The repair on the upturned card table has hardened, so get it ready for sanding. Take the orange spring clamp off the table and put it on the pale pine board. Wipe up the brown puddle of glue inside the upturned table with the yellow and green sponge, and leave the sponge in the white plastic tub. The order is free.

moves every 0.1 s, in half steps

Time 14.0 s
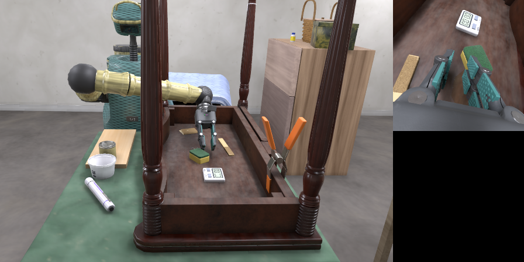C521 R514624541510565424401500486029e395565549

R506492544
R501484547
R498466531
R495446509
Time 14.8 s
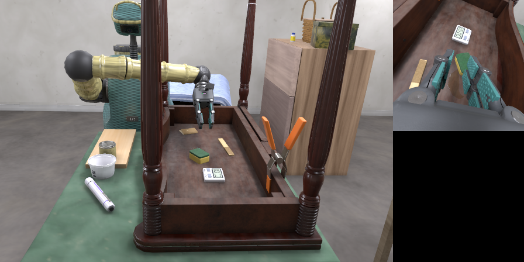C521 R510601546511564424401500486029e392554552

R447454476
R429472466
R422480463
R421482465
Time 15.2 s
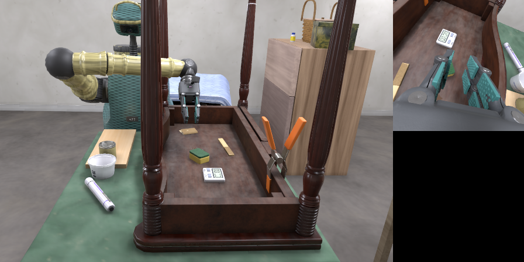C521 R495595540511564424401500486029e376552551

R421484465
R427486467
R454492480
R485496493
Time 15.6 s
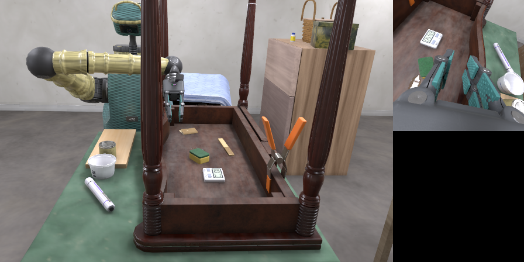C521 R481593534511564424401501486029e359551550

hold
hold
R474494489e473506498
R452490480e448510498
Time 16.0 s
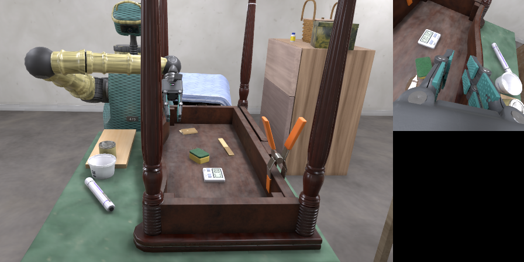C521 R478592533511564424401500486029e357552550

R463494484
R489498494
hold
hold
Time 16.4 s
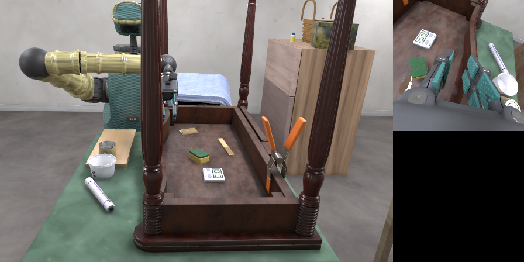C521 R476591532511564424401500486029e352553550

R513506500502492501510
R529514501502482501530
R544522502503476503500
R551526504505470504530
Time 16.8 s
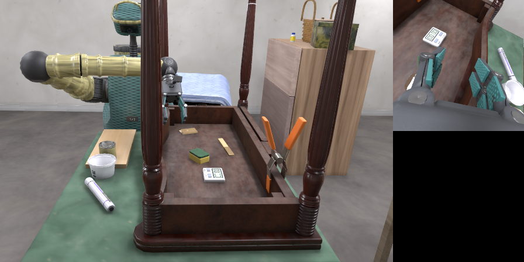C521 R483595532520566428404499472063e353555549

R556532504506468502500
R556538502506468500511
R558546502506468500500
R556548504504470501504
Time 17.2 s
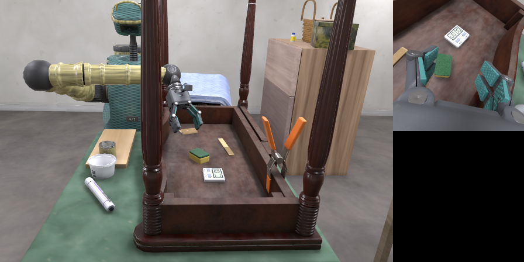C521 R495604532535570438413500450084e357563546

R547544503504476501500
R537532504502480501500
R521518501e505528491
R506506500501496498500e499516496
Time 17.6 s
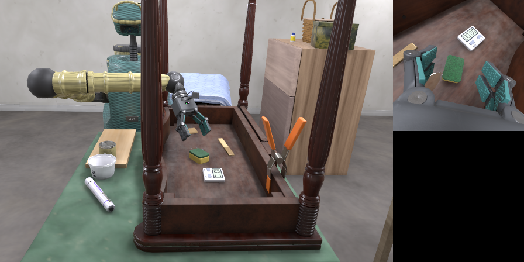C521 R502610532542571443420499441085e360569543

hold
R499498502
hold
hold
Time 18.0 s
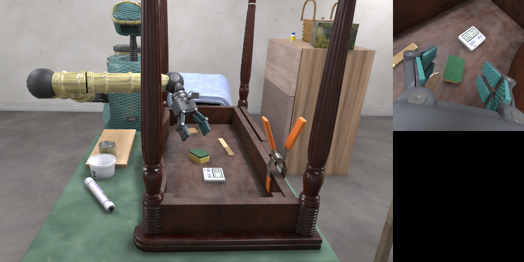C521 R502610532542571443420500440085e360570543

R503514497
R506528494
R508538490
R508540490500498500500
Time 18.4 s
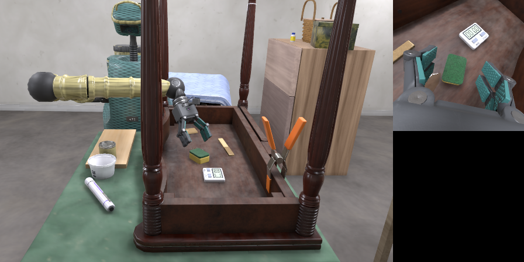C521 R503616530542571443420500440085e361572543

R509538492
R508536494
R506528496
R501520496
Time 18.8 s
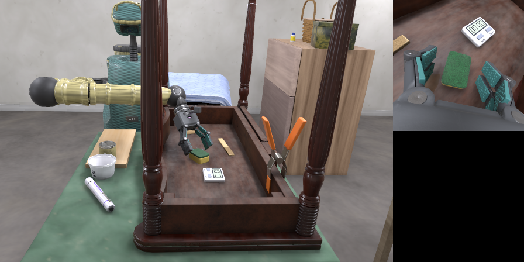C521 R504624529543571444420500440085e362577541

R501510498
hold
hold
R500500500500500500460
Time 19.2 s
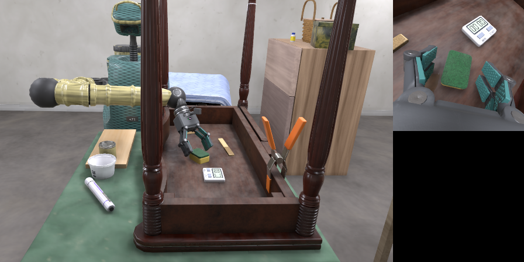C521 R504624529543571444420500440085e362577541

R500500500500500500460
R500500500500500500460
R500498500500500500460
R500498500500500500490
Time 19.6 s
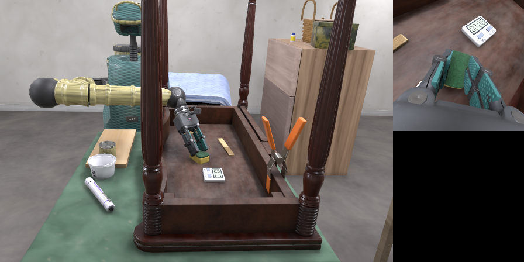C521 R504624529543571444420500440031e362577541

R500502500500500500490
hold
hold
R502498501
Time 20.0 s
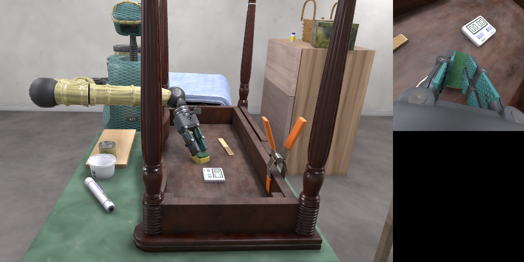C521 R504624529543571444420500440024e362577541

R501490504
R501482511500502500500
R501478523500506500500
R502480539500510500500e523480506
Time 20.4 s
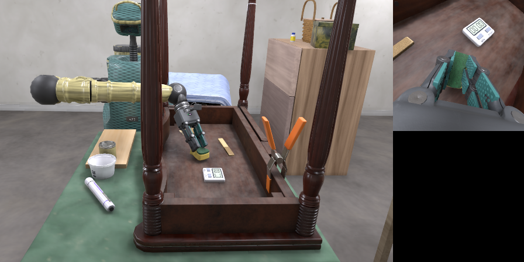C521 R504620533541571442418501442024e363575542

R503488556500514500500e536482506
R502496564499516502500e544482506
R503498560499516502500
R503498547500514500500
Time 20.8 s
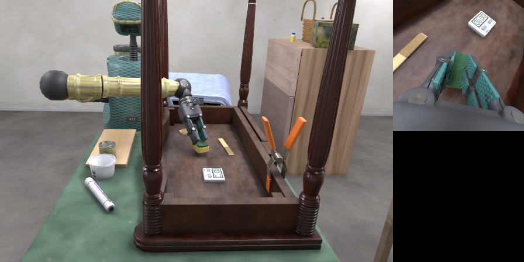C521 R505619545534571438412500452024e371571543

R500500525
R499500508
hold
hold
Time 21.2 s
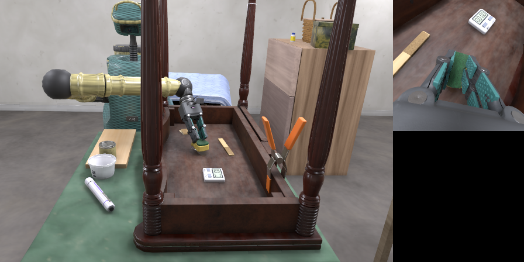C521 R505619547533571437412500453024e374570544

hold
hold
hold
hold
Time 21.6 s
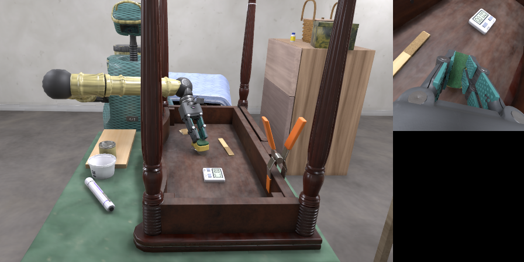C521 R505619547533571437412500453024e374570544

R500506500
R500512500
R500518500
R500520500
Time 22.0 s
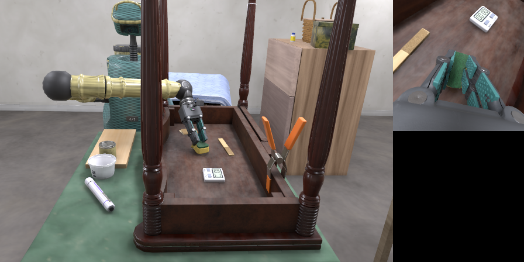C521 R505622547533571437412500453024e374571543

R500518500
R501514496
R511508472
R520504447
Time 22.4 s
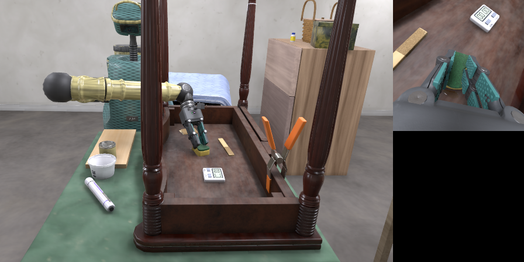C521 R507624544533571437412500453024e374572543

R520504441
R511502453
R494502487
R477504524
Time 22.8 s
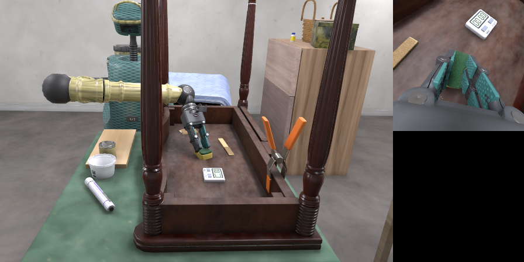C521 R507624538533571438412500453024e373573543

R462502559
R454502582e485494501
R456502580
R466502565
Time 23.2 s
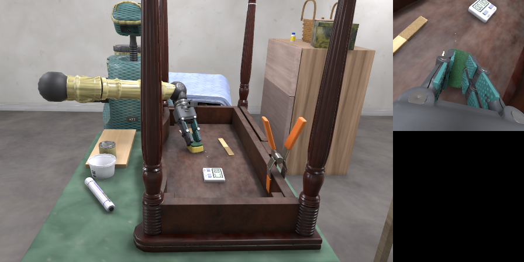C521 R499624553534570437412501453024e370572543

R486502535
R508502503
R530504466
R545502439
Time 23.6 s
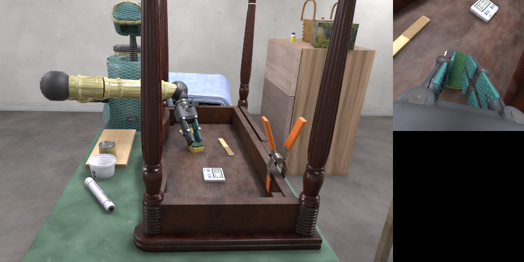C521 R502624551533571437412500453024e372571543

R553502423
R555502423
R541502446
R525502477
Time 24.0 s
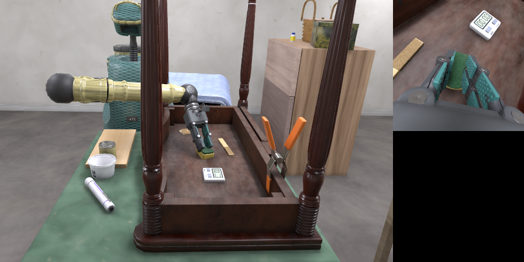C521 R511624538533571438411500454024e377573543

R503502516
R484502549e500500500
R470502577e497494501
R464502589e499492502
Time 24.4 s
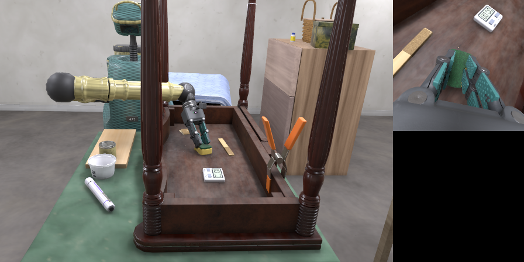C521 R507624550533570437412500453024e377572543

R469502580
R479502558
R498504525
R518502489
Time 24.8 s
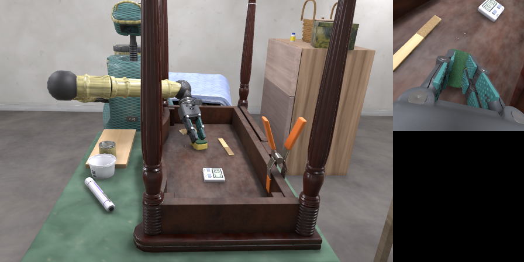C521 R505624559534570437412500453024e378571544

R539502454
R550502430
R552504425
R547502435
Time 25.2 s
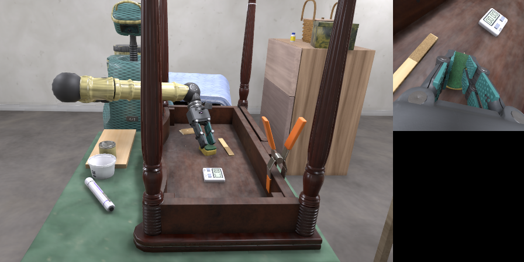C521 R515624545533571438411500454024e382572544

R531502464
R515502494
R496500526
R484498547
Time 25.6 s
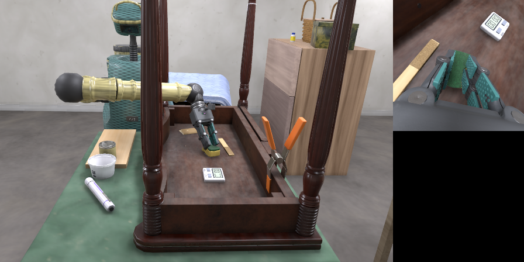C521 R516624546533571437412500453024e384573544

R480484546
R479468527
R466454495
R451448471e440482497
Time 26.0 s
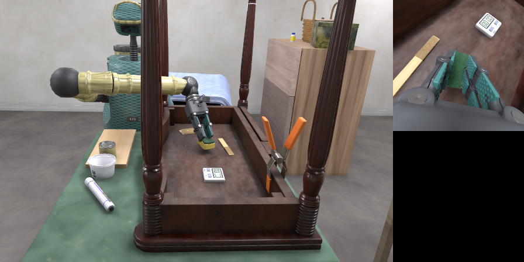C521 R510617549533570437412500453024e380568545

R440444459e425486496
R435446453
R440450457
R450460467
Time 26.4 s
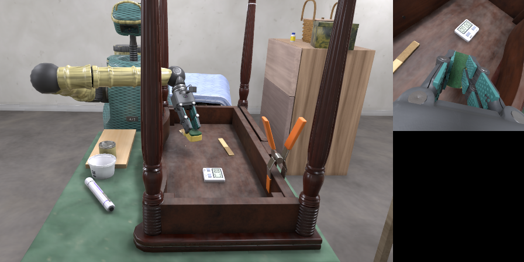C521 R496605540534571438412500453024e363565545

R472478482
R494492494
hold
hold
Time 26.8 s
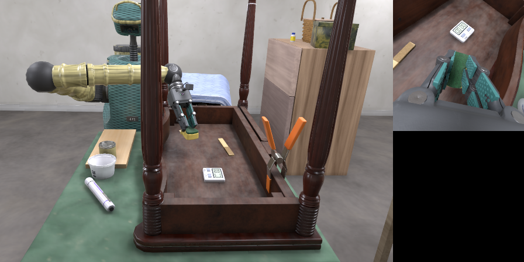C521 R494603539533571438412500453024e359564545

hold
hold
R480486491503502503500
R456470481509502505500
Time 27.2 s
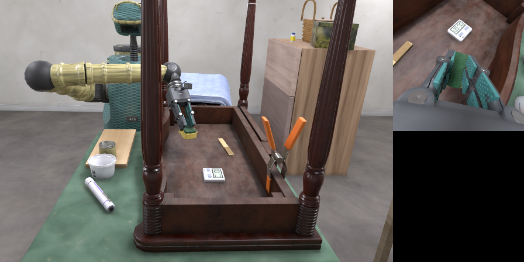C521 R491601537532572438411500454024e357563546

R434462472513502504500
R421464465516504508500e429502506
R415470459518506508500
R409480457522506509500
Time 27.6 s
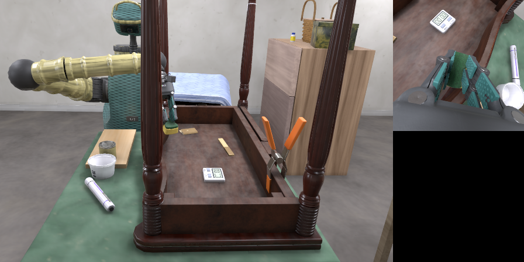C521 R473594530526581448410501457024e342563547

R405486456523506512500
R404492458523506512500e433514511
R407500457522506511500e437520511
R411510458522506511500e442520510
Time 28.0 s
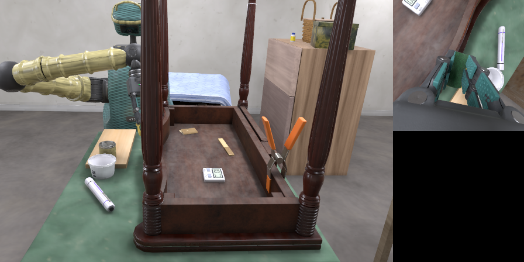C521 R452593521518591462408502461024e326566550

R416518462520506511500e451520509
R423528466520506511500e455522508
R427536465518506508500e458528507
R429538466516504508500e460528508
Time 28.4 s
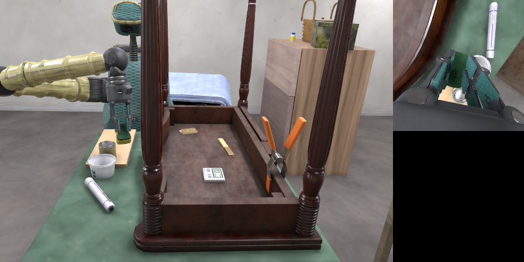C521 R435600513511596475406502465024e315571553

R430540468516504509500e464528507
R434538472516504509500
R445530475513504506500
R458522482509504505500
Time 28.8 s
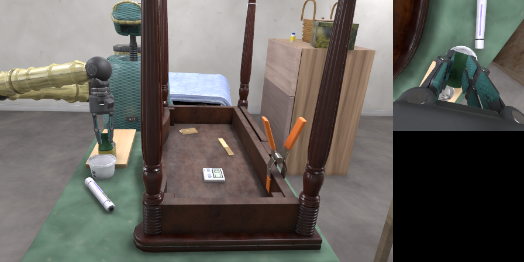C521 R421607507506599485405501467024e308576554

R478514491505502504500
hold
hold
hold
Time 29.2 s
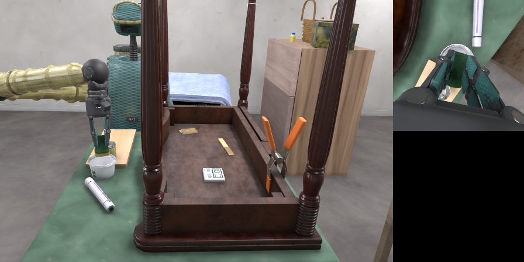C521 R419609507505599487405500468024e307577555

R500512500
R500524500
R500532500
R500534500
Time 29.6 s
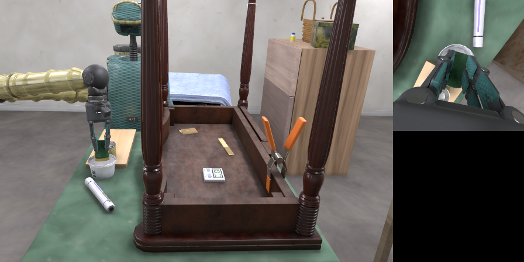C521 R419614507505599486405500468024e306579555

R500534500
R500532500e497522497
R500528500
R500524500
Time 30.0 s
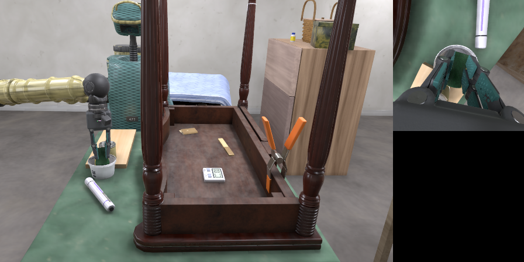C521 R419621506505599486405500468024e305583554

R502518501
R502514501
R500508500
hold
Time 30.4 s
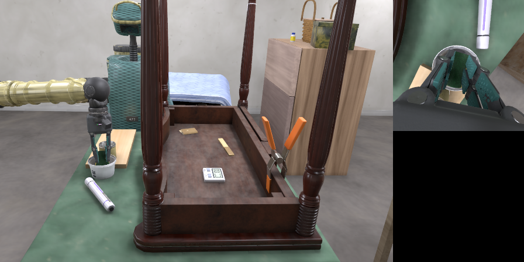C521 R419624506505599486405500468024e305584554

hold
R502500501
hold
hold
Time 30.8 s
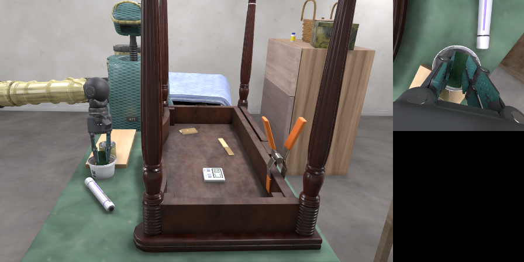C521 R419624506505599486405500468024e305584554

R499500502500500500533
hold
hold
hold
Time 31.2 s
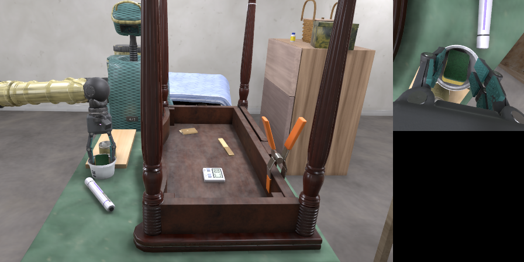C521 R419624507505599486405500468057e305584554

hold
hold
R502496501
R502490501
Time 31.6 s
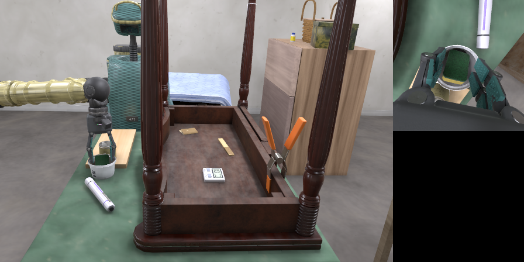C521 R419623507505599487405500468057e305584554

R500480500
R500472500
R502466501500500500512
R502462501
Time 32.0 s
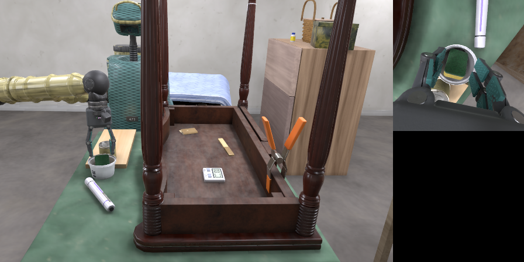C521 R419617507505599486405500468063e305581555

R500460500500500500517e506486500
R500462500
R502472501
hold
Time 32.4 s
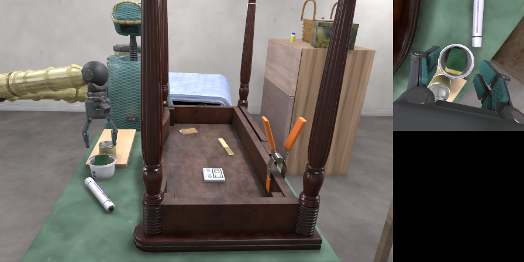C521 R419610507505599486405500468075e306578555

hold
hold
R500500500
R500496500
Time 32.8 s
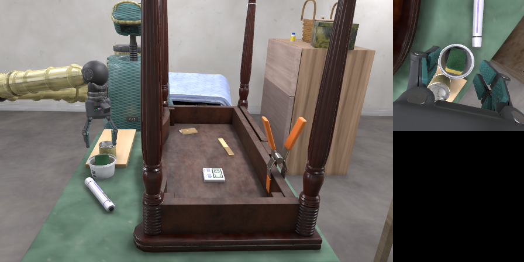C521 R419610507505599487405500468075e306578555

R500488500e500490500
R500476500e501476498
R501462503e501464498
R501454503e500454500
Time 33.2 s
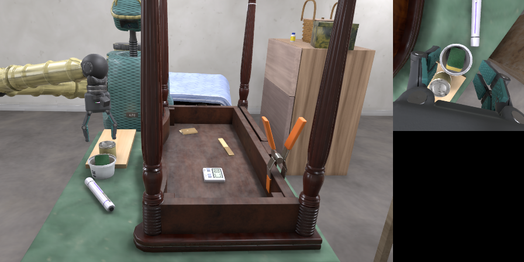C521 R419603507505599486405500468075e306573555

R500448500e502448501
R500442500e502446501
R502448501e502452501
R500456500e502458501
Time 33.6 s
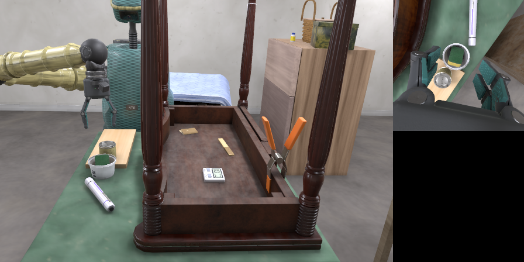C521 R419592507505599486405500468075e307562555

R500468500e500466500
R500466500e501466498
R500462500e501462498
R502456501e500456500
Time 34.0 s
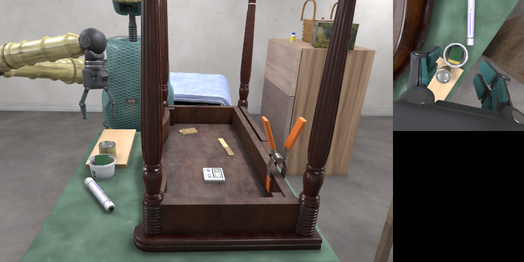C521 R419583507505599487405500468075e306554555

R502456501e500456500
R500456500e500456500
R500458500e500456500
R500460500e500458500
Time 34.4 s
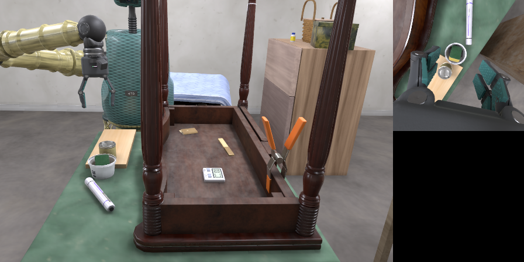C521 R419574506505599487405500468075e306544555

R502466501e500464500
R502478501e500474500
Re500488500
R500498500
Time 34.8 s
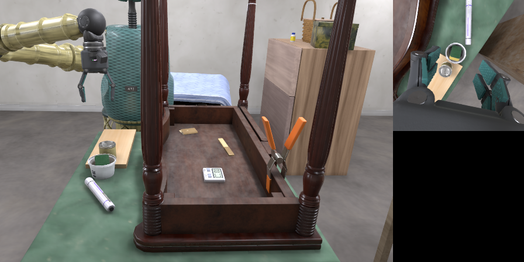C521 R419570507505599487405500468075e306538555

hold
hold
hold
R521498492497494495500
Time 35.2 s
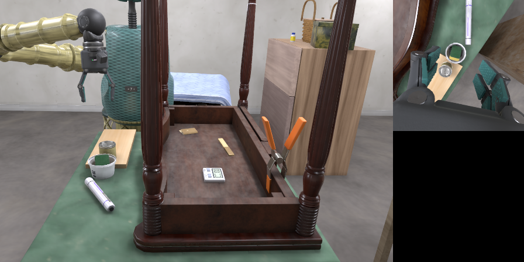C521 R419570506505599486405501467075e306538555

R542500482492488487500
R559500475489482482500
R570500473486480479503
R577500471485478476500e523532482
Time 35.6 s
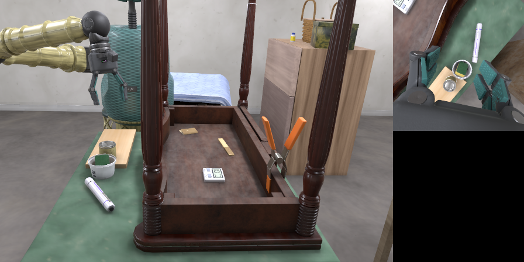C521 R433570500521596479412510454078e310541552

R580500470483476475500e521542482
R578500467484478473500
R580500468484478473500
R580500468484476473500
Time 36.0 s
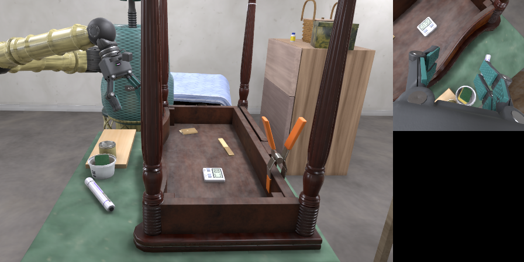C521 R450570493542587474424518438078e316549548

R580500468484476473500
R580500470484478473503e530550485
R578500469482478473500e532554485
R580498470482476473500e539554485
